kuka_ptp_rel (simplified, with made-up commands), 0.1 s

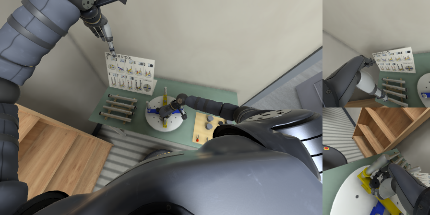R joints 17 42 -53 92 74 -50 -61, 384 -150 85, 0 0 -100, 9 100 0, 14, tips 11 26 125, 21 66 126, 6 45 69, -10 41 62, -22 40 56. L joints 87 17 -67 91 52 -97 63, 604 24 539, 0 0 -100, -100 0 0, 96, tips 15 12 123, 21 -106 124, 4 -106 125, -13 -107 122, -28 -104 102. Torso joints 845. Base. Head -20 62. Camera 111 -22 820, 44 -16 -88, -34 -94 0

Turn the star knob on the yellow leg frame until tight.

R: GRIP(0.0)
R: SET_index({index_x -0.9, index_y 0.4, index_z -0.2})
